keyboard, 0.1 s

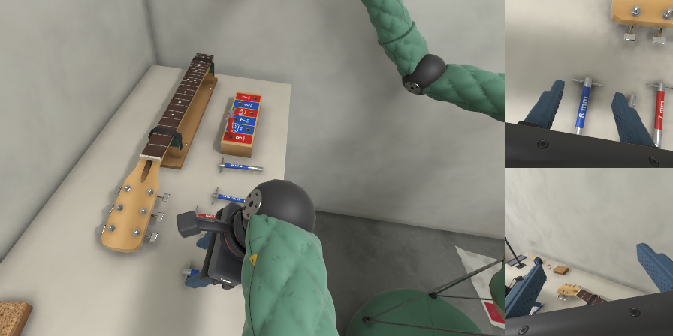R 30 68 723, -83 7 -56, -56 1 83, 110. L -54 467 200, -52 85 7, 13 0 99, 58. Camera 527, 6 74 67, 100 -8 0

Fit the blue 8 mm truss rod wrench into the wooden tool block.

L> a6 f9
